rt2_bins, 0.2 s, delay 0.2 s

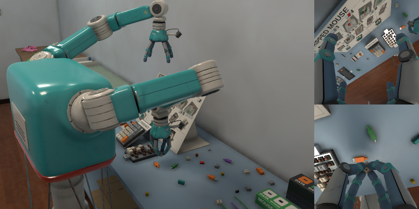R 361 -106 78, 1 -1 -100, -90 -43 0, 10, tips 0 -11 123, 12 0 123, 0 12 123, -11 0 124. L 513 127 406, 0 0 -100, 0 -100 0, 126, tips 0 73 123, 73 0 123, 0 -73 123, -73 0 123. Base. Camera -262 -961 702, 54 76 -37, 82 -57 1

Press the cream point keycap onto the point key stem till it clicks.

0 113 160 128 127 128 94 255 128 128 128 128 128 128 128 128 128 128 128 128 128 128 128 128 128 128 0 128 128 128 128 128 128 128 128 128 128 128 128 128 128 128
